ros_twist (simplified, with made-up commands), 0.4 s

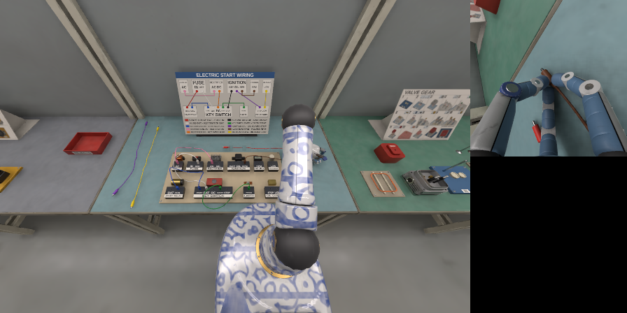R 537 -347 18, 11 -78 -62, -9 61 -79, 7, tips 0 -8 147, 12 6 147, -12 6 147. Base. Head 0 55. Camera 12 151 770, 57 0 -82, 0 -100 0

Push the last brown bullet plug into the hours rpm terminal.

twist: {linear: {x: 0.001, y: -0.005, z: -0.014}, angular: {x: 0.00, y: 0.00, z: 0.00}}
gripper: {position: 0.011}
thumb: {thumb_x: 0.000, thumb_y: 0.003, thumb_z: -0.002}
index: {index_x: -0.001, index_y: 0.013, index_z: 0.001}
middle: {middle_x: -0.003, middle_y: 0.013, middle_z: 0.004}
cmd_vel: {linear: {x: 0.000, y: 0.000}, angular: {z: 0.000}}
head: {pan: 0.00, tilt: 0.00}
